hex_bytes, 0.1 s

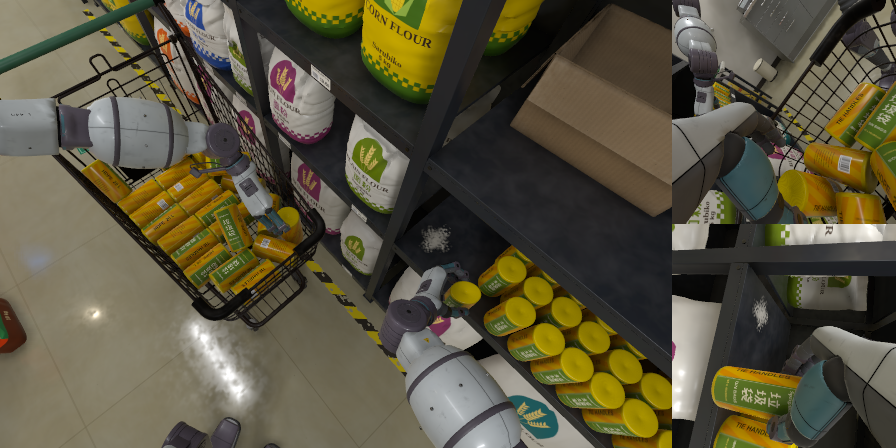R 326 850 235, 83 55 -6, 7 0 100, 50, tips 21 21 153, 30 93 155, 6 91 154. L -170 871 477, 26 95 14, -53 1 85, 96, tips 21 0 153, 30 -117 155, 6 -116 155. Base. Camera 1675, 1 89 46, 100 -2 0

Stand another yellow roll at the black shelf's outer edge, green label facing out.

7D283F87D800800800B5680080080080080080080080080080080080080080080031F800800800800800800800800800800800800
